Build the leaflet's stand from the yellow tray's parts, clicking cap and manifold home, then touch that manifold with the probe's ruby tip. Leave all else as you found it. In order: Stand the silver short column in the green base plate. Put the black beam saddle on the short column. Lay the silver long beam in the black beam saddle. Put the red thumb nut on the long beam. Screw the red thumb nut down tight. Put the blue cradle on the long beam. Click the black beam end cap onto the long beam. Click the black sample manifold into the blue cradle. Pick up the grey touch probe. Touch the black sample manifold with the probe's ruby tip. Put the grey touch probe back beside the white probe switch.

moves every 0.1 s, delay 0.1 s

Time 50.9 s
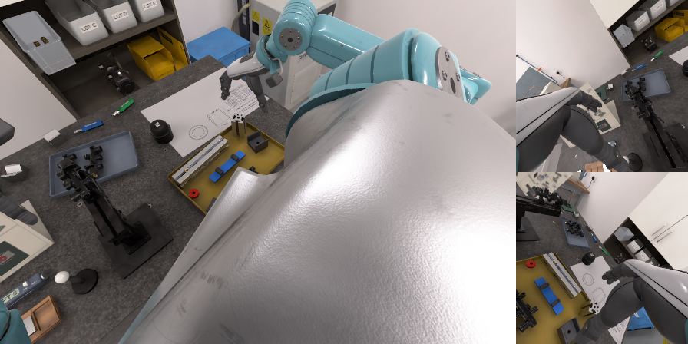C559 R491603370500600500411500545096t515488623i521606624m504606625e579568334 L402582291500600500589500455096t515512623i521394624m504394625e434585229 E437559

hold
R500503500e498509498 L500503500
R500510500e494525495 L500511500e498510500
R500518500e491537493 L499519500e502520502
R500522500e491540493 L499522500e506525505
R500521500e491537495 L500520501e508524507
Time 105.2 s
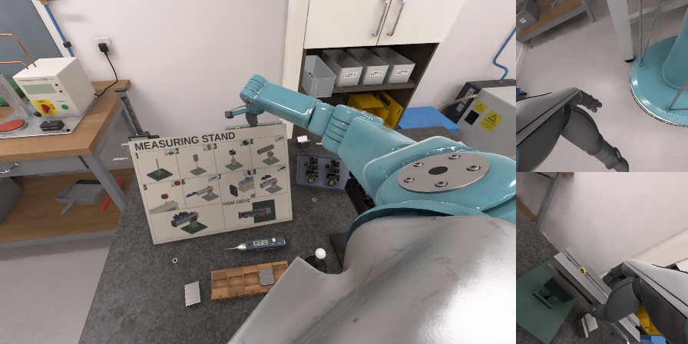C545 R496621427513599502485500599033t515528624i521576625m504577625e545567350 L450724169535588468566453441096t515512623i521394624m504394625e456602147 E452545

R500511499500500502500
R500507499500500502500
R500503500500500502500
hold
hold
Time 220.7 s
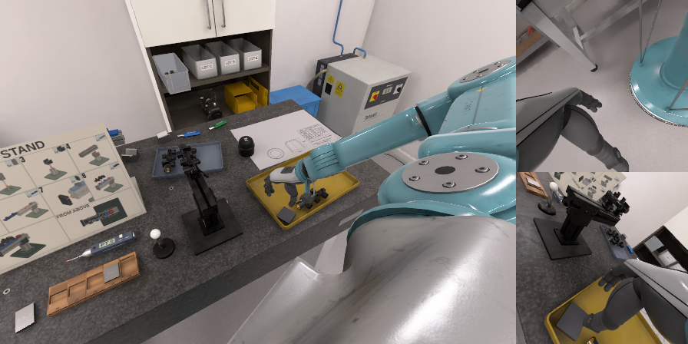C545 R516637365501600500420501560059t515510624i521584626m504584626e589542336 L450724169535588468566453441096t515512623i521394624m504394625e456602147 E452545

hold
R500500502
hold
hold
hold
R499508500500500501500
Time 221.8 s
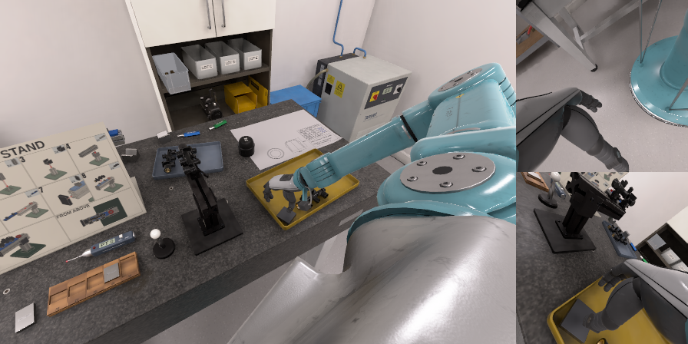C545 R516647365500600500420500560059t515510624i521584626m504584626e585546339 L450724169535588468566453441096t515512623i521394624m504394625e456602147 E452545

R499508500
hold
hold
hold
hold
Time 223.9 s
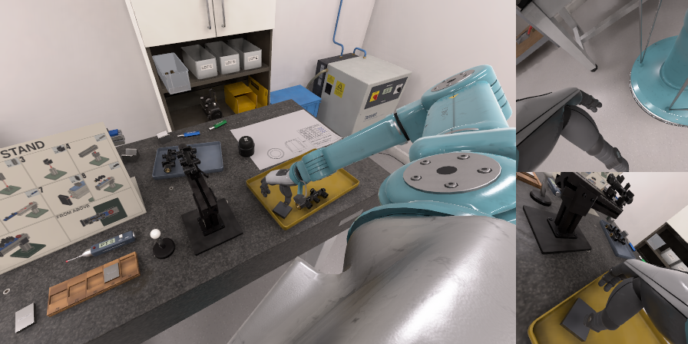C545 R514644370500600500420500560058t515511624i521584626m504584626e584546340 L450724169535588468566453441096t515512623i521394624m504394625e456602147 E452545

R510493490
R506498494
R503499498
hold
hold
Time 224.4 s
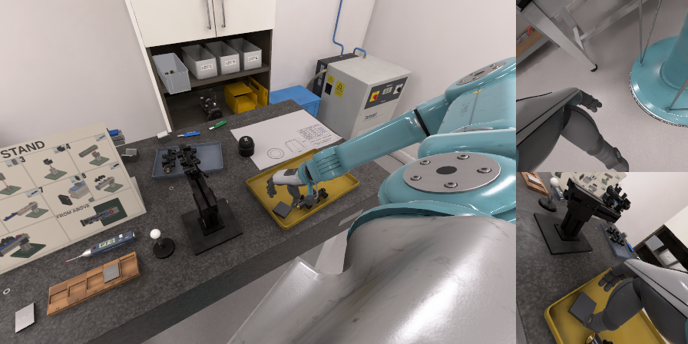C545 R518640366500600500420500560059t515510624i521584626m504584626e589542336 L450724169535588468566453441096t515512623i521394624m504394625e456602147 E452545

hold
hold
R500501499
hold
hold
hold
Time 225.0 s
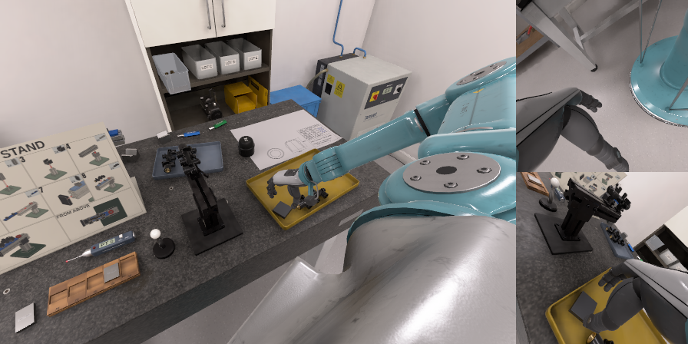C545 R519640365500600500420500560059t515510624i521584626m504584626e589542336 L450724169535588468566453441096t515512623i521394624m504394625e456602147 E452545

R500513499500500501500
R500525499
R500528499
R500523499
R500513499
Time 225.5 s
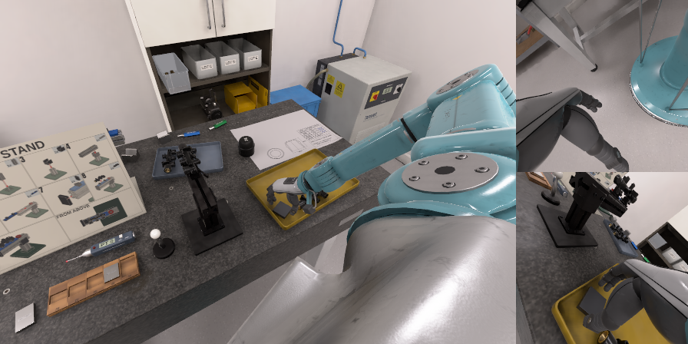C545 R518650365499600500420499559059t515510624i521584626m504584626e585546339 L450724169535588468566453441096t515512623i521394624m504394625e456602147 E452545

hold
R501500501
Rt500503500i500498500m500497500
R500500500t500505500i500496500m500495500
Ri500496500m500495500
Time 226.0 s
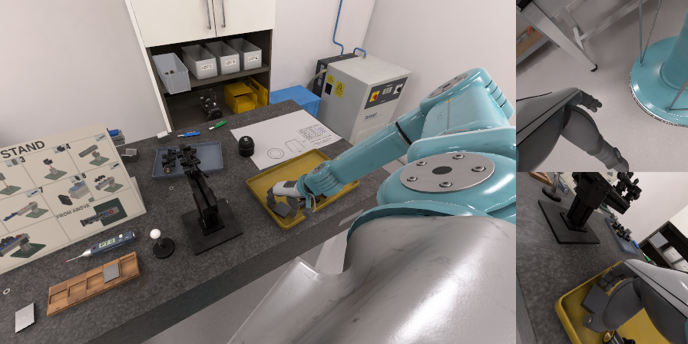C545 R519652365499600500420499560057t515510624i521583626m504583626e583548340 L450724169535588468566453441096t515512623i521394624m504394625e456602147 E452545

Rt500505500i500495500m500495500
Rt500504500i500495500m500495500
Rt500504500i500495500m500494500
Rt500504500i500494500m500495500
Rt500499500i500494500m500500499
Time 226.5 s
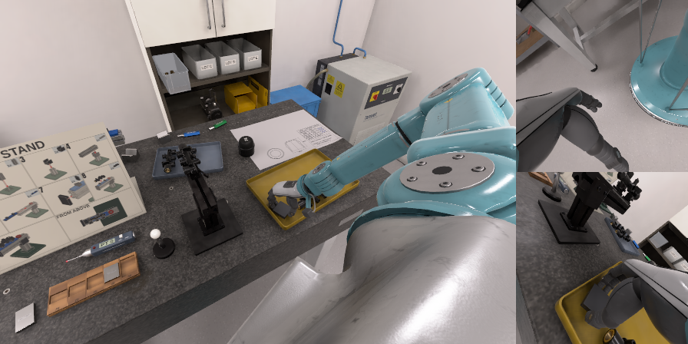C545 R518652365499600500420499560045t515516624i521576626m504575626e583548340 L450724169535588468566453441096t515512623i521394624m504394625e456602147 E452545

Rt500501500i500499500m500499500
Rt501508499i500497499m500497499
Rt501515498i499494498m500495499
Rt501518497i499491498m500494498
Ri499490498
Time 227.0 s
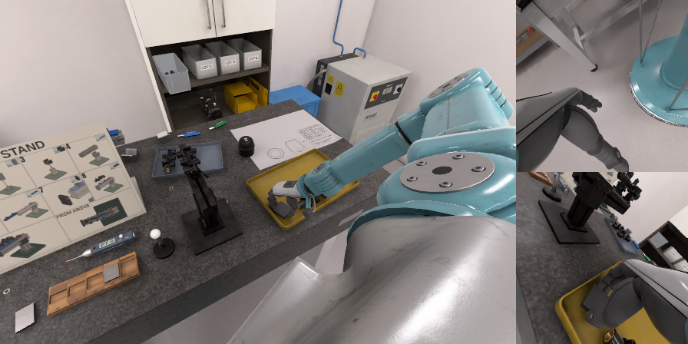C545 R518652365499600500420499560043t515517624i521574625m504574625e583548340 L450724169535588468566453441096t515512623i521394624m504394625e456602147 E452545

Rm500493498
hold
Ri500490498
hold
R500498500
R500490501
R500480501
R500471500501499499500
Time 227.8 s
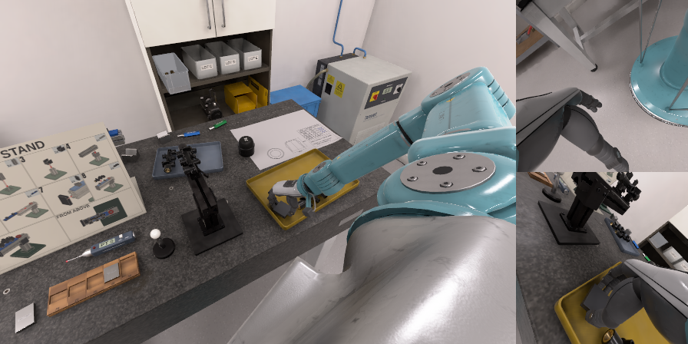C545 R518650365499600500420499560042t515517624i521574625m504574625e584547340 L450724169535588468566453441096t515512623i521394624m504394625e456602147 E452545

R500467501503497498500
R500472504507491496500
R499480508512486494500
R499486511514484492500
R499488514515484492500
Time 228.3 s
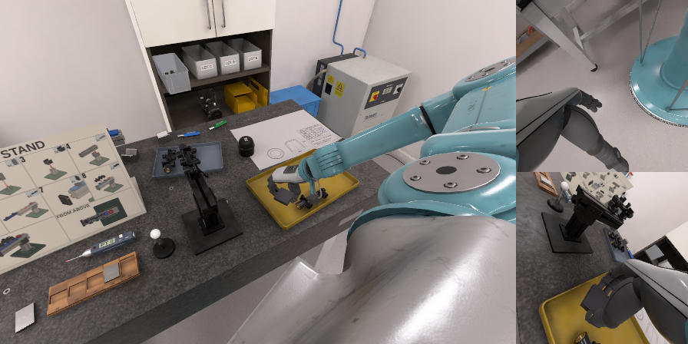C545 R518636367504599511413498550042t515517624i521574625m504574625e590541335 L450724169535588468566453441096t515512623i521394624m504394625e456602147 E452545

R499488515515484493500
R499488516514483493500
R499489517514483492500
R500489518515484492500
R500489518515484492500
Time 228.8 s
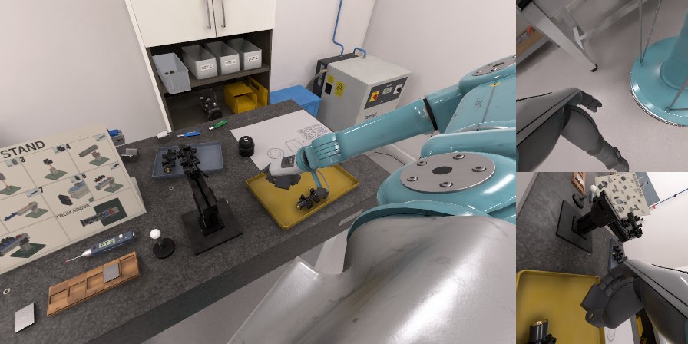C545 R518629376510592539402502521042t515517624i521574625m504574625e590539335 L450724169535588468566453441096t515512623i521394624m504394625e456602147 E452545

R500490518515484492500
R500491518515484493500
R500490518515484493500
R500490519514484492500t499516497
R500491519514484492500
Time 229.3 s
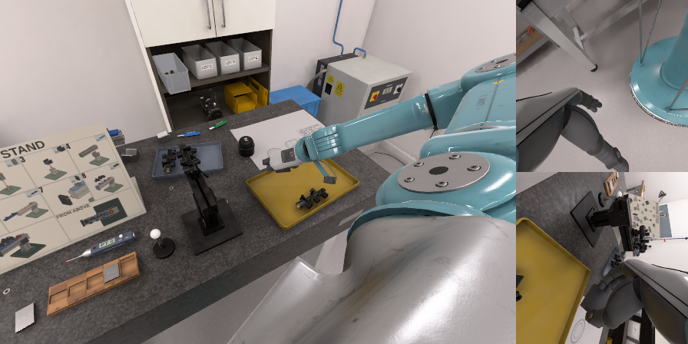C545 R518623387507576565401514494042t515517624i521574625m504574625e590538335 L450724169535588468566453441096t515512623i521394624m504394625e456602147 E452545

R500491520515484492500
R501491520515483493500
R501491519515484493500
R501491520515484492500
R501491521514484492500
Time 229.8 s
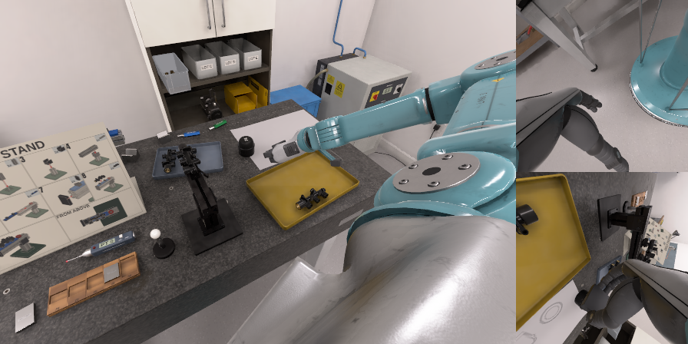C545 R518618398494556583410532471042t514517624i521574625m504574625e590538335 L450724169535588468566453441096t515512623i521394624m504394625e456602147 E452545

R501492521514484493500
R501492519513485493500
R501492518512487493500t502517498
R502493518512487493500
R501492520514485494500
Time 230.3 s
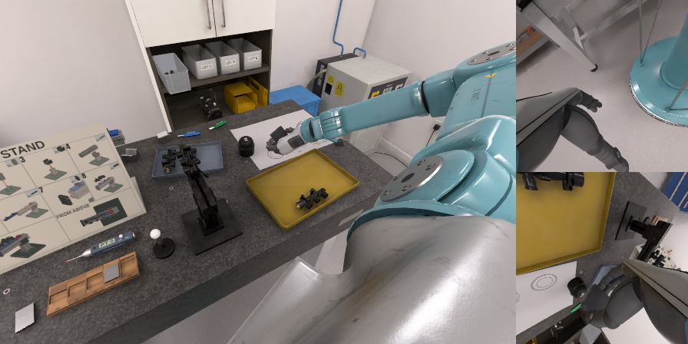C545 R518613409475536590426552459042t514517624i521574625m504574625e587536338 L450724169535588468566453441096t515512623i521394624m504394625e456602147 E452545

R501491521514484493500e494503505
R501491522515484493500e494505506
R501493521513486493500e495509504 Le500500500
R500493518511488494500e497513501
R501495512508492496500
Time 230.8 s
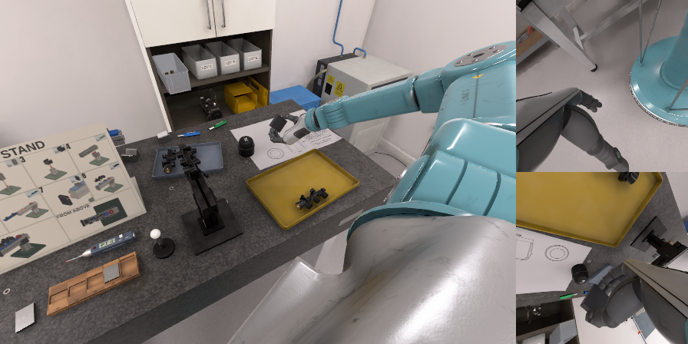C545 R518608418455519587444570456042t515517625i521574625m504574625e584539340 L450724169535588468566453441096t515512623i521394624m504394625e456602147 E452545

R501498505504496498500
hold
hold
hold
B502497505
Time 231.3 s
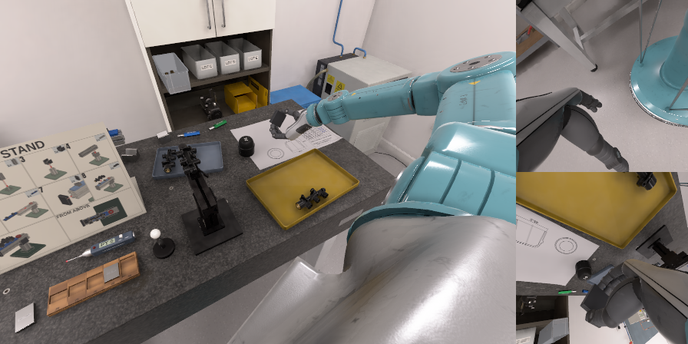C545 R518606422447514584452577457042t515517625i521574625m504574625e584541340 L450723169535588468566453441096t515512623i521394624m504394625e456602147 E452545

B505492516
B508486529
B512480540
B516475550
B519472558
